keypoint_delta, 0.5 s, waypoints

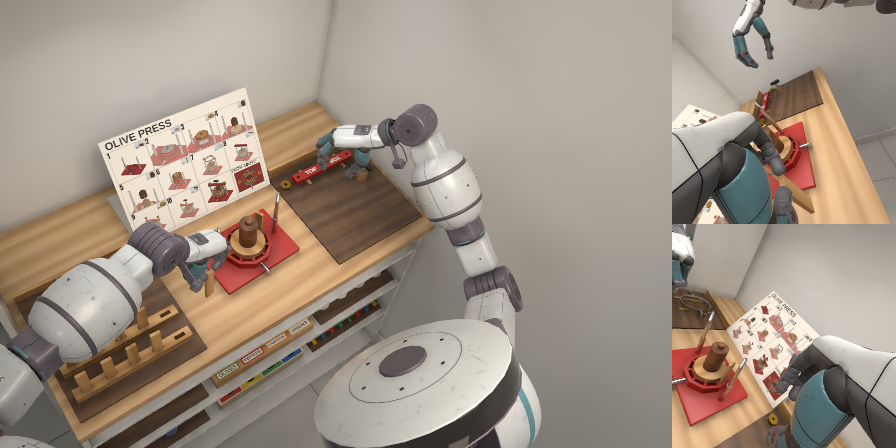R 182 1169 1029, -16 99 5, -94 -17 29, 45, tips 22 25 153, 34 90 155, 9 91 154. L -106 1237 729, 2 100 1, -56 2 -83, 8, tips 24 -37 133, 27 -75 136, 9 -55 79. Base. Camera 1430, 12 80 58, 99 -15 0

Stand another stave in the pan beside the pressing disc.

R500501500495498501504500498t500500500i500500500m500500500 L607510646512501514489500507t501495498i501506497m500501500 B500500500
